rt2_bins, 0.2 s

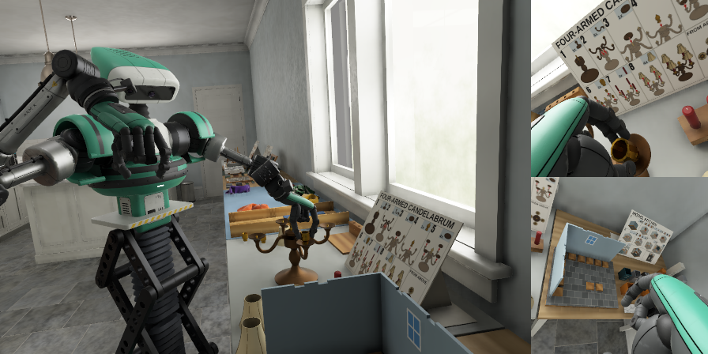R 436 -335 463, -1 0 -100, 98 18 -1, 40, tips 15 9 117, 15 85 118, 6 43 74, -10 40 66, -22 39 59. L 503 152 200, 1 -1 -100, -57 -82 0, 25, tips 15 -26 125, 24 -65 126, 6 -66 126, -10 -41 66, -21 -39 59. Base. Camera 957 -727 538, -54 83 -16, 84 54 -8

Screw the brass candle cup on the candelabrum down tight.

0 128 128 128 128 128 128 147 128 128 128 128 128 128 128 128 128 128 128 128 128 128 128 128 128 128 129 129 109 230 128 127 127 128 129 128 128 129 127 128 128 128 128 128 128 128 128 128
